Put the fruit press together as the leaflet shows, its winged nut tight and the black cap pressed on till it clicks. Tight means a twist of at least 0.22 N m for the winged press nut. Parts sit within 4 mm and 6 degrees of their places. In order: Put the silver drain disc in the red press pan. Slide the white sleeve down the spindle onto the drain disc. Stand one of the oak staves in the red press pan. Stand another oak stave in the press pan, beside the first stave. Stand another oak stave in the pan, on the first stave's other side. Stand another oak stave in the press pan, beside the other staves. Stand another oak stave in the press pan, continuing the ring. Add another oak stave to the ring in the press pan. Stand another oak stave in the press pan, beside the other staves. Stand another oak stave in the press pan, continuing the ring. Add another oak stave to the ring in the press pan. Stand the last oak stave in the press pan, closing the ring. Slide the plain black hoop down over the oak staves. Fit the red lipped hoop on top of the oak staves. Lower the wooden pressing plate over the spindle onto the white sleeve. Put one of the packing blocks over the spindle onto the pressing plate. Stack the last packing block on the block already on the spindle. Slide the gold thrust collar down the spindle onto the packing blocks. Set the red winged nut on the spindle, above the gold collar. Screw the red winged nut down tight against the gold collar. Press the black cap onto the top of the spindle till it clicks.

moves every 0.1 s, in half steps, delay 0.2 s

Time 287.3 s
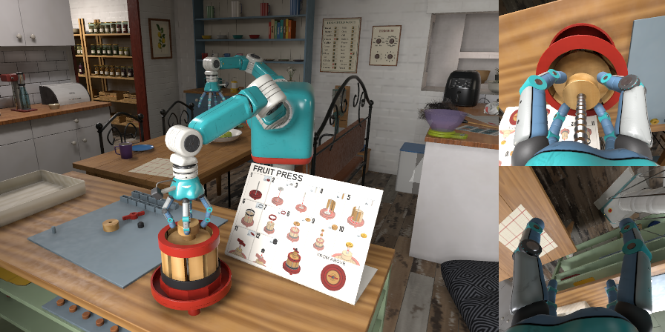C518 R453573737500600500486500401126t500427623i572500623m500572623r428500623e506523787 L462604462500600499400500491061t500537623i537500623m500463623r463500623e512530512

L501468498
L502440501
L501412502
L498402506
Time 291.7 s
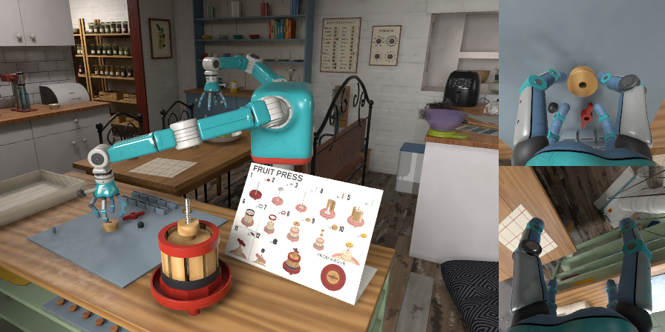C518 R453573737500600500486500401126t500427623i572500623m500572623r428500623e506523787 L379637546501600500400501491061t500537623i538500623m500463623r462500623e449567554

hold
L500516500499502502500
L502534501
L502538501
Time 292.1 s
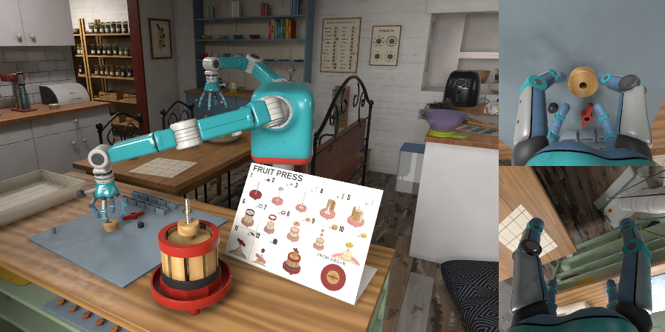C518 R453573737500600500486500401126t500427623i572500623m500572623r428500623e506523787 L379637545501600500400501491061t500537623i538500623m500463623r462500623e449567554

L502528501502500501500
L502514499
hold
hold
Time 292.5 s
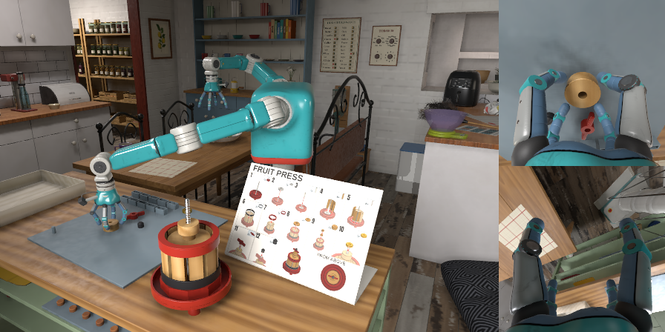C518 R453573737500600500486500401126t500427623i572500623m500572623r428500623e506523787 L378644546500600500400500491061t500537623i538500623m500463623r462500623e448573559

Lt500496500i496500500m500504500r504500500
Lt500495500i495500500m500505500r505500500
L502496501t500495500r505500500
Lt500495500i495500500m500505500r505500500
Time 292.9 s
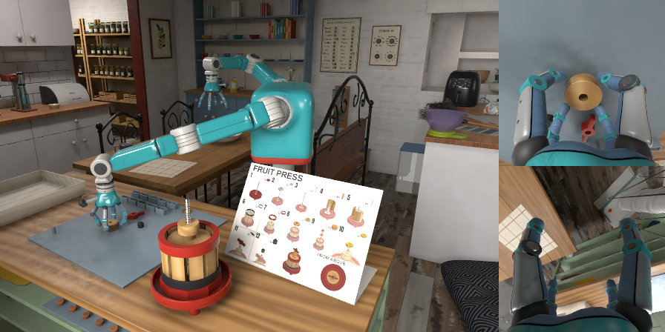C518 R453573737500600500486500401126t500427623i572500623m500572623r428500623e506523787 L378645545500600501400500491060t500537623i537500623m500463623r463500623e447573561

Lt500495500i495500500m500505500r505500500
Lt500497500i495500500m500505500r505500500
Lt500499500i499500500m500501500r502500500
Lt500493498i491500497m500510497r510500497
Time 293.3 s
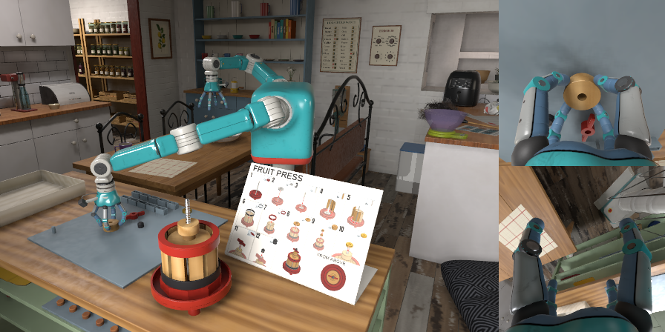C518 R453573737500600500486500401126t500427623i572500623m500572623r428500623e506523787 L378645546500600501400500491049t500531624i531500623m500468623r468500624e447573560

Lt500486495i482500493m500519493r519500493
Lt500482493i477500491m500524490r525500490
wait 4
L500492500
L500472500
L503452497
L521440479500492500500
